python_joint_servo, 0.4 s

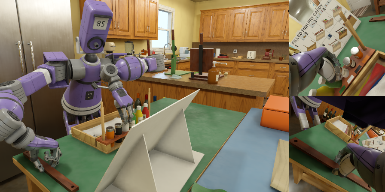R joints 108 47 -74 49 115 -97 -105, 553 -329 15, 0 0 -100, -31 95 0, 18, tips 14 29 124, 23 63 125, 6 63 125, -11 43 56. L joints 133 18 -97 109 62 -95 90, 512 2 103, -4 18 -98, -100 -6 3, 23, tips 15 -26 124, 24 -63 125, 6 -65 125, -10 -43 56. Torso joints 323. Base. Camera 1218 -372 424, -80 54 -26, 56 83 1
right.servo_j([1.890, 0.819, -1.298, 0.860, 2.005, -1.699, -1.837])
right.gripper.move(0.018)
right.move_thumb(0.014, 0.029, 0.124)
right.move_index(0.023, 0.063, 0.125)
right.move_middle(0.006, 0.063, 0.125)
right.move_ring(-0.011, 0.043, 0.056)
left.servo_j([2.315, 0.316, -1.695, 1.904, 1.086, -1.653, 1.575])
left.gripper.move(0.023)
left.move_thumb(0.015, -0.026, 0.124)
left.move_index(0.024, -0.063, 0.125)
left.move_middle(0.006, -0.065, 0.125)
left.move_ring(-0.010, -0.043, 0.056)
torso.move(0.323)
base.move(0.000, 0.000, 0.000)

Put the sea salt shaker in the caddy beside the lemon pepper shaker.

right.gripper.move(0.004)
right.move_thumb(0.015, 0.055, 0.115)
right.move_index(0.022, 0.050, 0.121)
right.move_middle(0.006, 0.051, 0.119)
left.servo_j([2.312, 0.313, -1.721, 1.905, 1.076, -1.633, 1.590])
left.gripper.move(0.009)
left.move_thumb(0.017, -0.051, 0.116)
left.move_index(0.022, -0.050, 0.121)
left.move_middle(0.006, -0.054, 0.120)
left.move_ring(-0.010, -0.042, 0.056)
